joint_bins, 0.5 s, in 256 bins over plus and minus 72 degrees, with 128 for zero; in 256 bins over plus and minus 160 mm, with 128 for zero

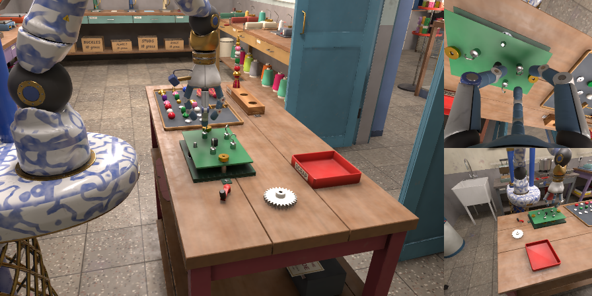R joints 9 20 35 119 -15 45 -45, 417 139 957, 0 1 -100, 17 98 1, 43, tips 0 -30 147, 26 15 147, -26 15 147. Torso joints 543. Base. Camera 219 -740 1300, 25 87 -44, 96 -27 2

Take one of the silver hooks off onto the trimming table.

126 130 127 127 127 128 131 78 128 128 128 128 128 128 128 128 128 128 128 128 128
